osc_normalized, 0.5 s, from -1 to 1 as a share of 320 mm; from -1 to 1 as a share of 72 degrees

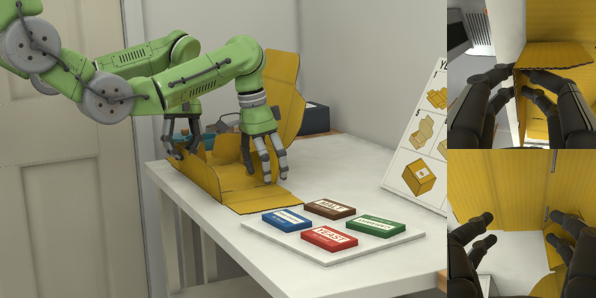R 579 -150 48, 14 0 -99, 0 100 0, 76, tips 18 -46 146, 18 46 147, -18 44 147, -18 -46 146. L 457 84 52, -12 -17 -98, 99 -3 -12, 0, tips 18 5 145, 18 -7 146, -18 -7 146, -18 5 144. Base. Camera 11 -1593 467, 30 92 -23, 94 -33 -7

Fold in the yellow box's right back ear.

[0.044, 0.109, -0.009, 0.000, 0.000, 0.000, -0.21, 0.000, 0.000, 0.000, 0.000, 0.000, 0.000, 0.000, 0.000, 0.000, 0.000, 0.000, 0.000, 0.000, 0.001, 0.000, 0.000, 0.000, 0.000, 1.00, 0.000, 0.000, 0.000, 0.000, 0.000, 0.000, 0.000, 0.000, 0.000, 0.000, 0.000, 0.000, 0.000, 0.000, 0.000]
